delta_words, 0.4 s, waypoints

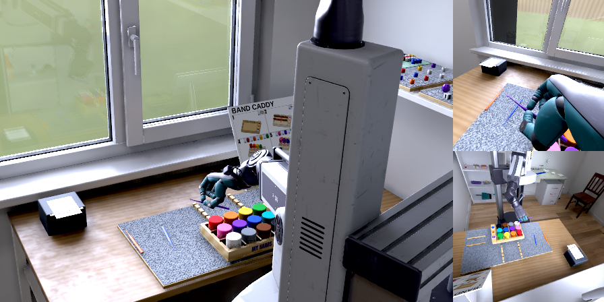R -44 837 1472, -50 85 -18, -46 -9 88, 0, tips 17 39 104, 19 54 103, 7 34 79, -8 30 72, -17 31 64. Base. Camera 1000, 1 41 91, 100 -3 0

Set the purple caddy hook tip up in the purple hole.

R right 75 up 9 away 71 tipnear 9 cw 4 tipleft 22t500501499i500499500m500500500r500500499l500500501 B500500500
